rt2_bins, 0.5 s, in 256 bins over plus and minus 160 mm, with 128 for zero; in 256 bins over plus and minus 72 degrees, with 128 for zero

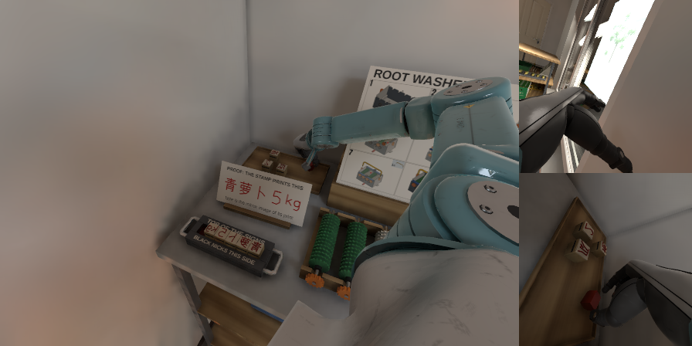R 399 -677 46, -13 -43 -89, 96 -29 0, 23, tips 15 20 125, 15 73 126, 7 43 74. L 345 297 83, 92 16 -35, 12 -98 -15, 96, tips 15 12 123, 21 -106 124, 4 -106 125. Base. Head -50 41. Camera 110 -65 548, 48 -59 -65, -77 -64 0

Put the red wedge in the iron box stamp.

0 128 128 117 128 129 130 253 128 132 128 128 121 128 128 128 128 128 128 128 128 128 128 0 128 128 128 128 128 128 128 128 128 128 128 128 128 128
